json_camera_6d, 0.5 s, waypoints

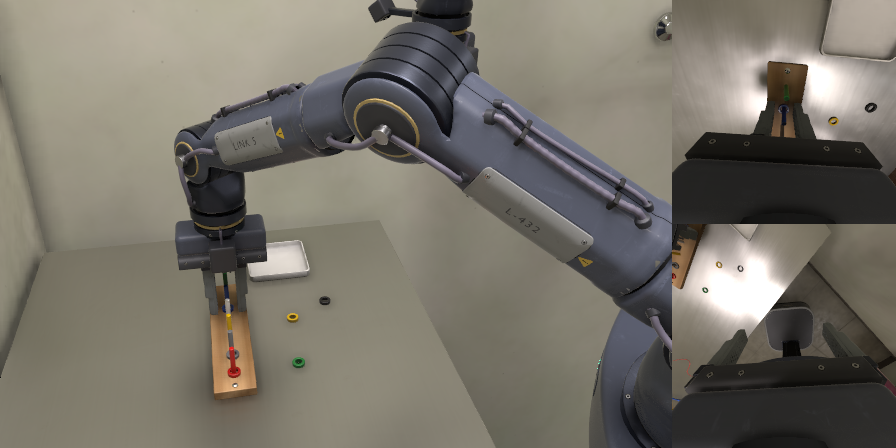R 125 -118 850, 0 87 50, 56 -42 72, 110. L -147 106 891, 0 87 50, 98 -9 17, 26. Camera 1411, 0 -87 -50
{"right": {"position": [0.125, -0.118, 0.850], "rotation": [-0.831, -0.277, 0.483, 0.556, -0.416, 0.719], "gripper": 0.110}, "left": {"position": [-0.147, 0.106, 0.891], "rotation": [-0.191, -0.488, 0.851, 0.982, -0.093, 0.167], "gripper": 0.026}}

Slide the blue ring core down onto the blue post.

{"right": {"position": [0.125, -0.118, 0.850], "rotation": [-0.831, -0.278, 0.482, 0.556, -0.415, 0.720], "gripper": 0.110}, "left": {"position": [-0.146, 0.053, 0.856], "rotation": [-0.191, -0.489, 0.851, 0.981, -0.093, 0.167], "gripper": 0.026}}
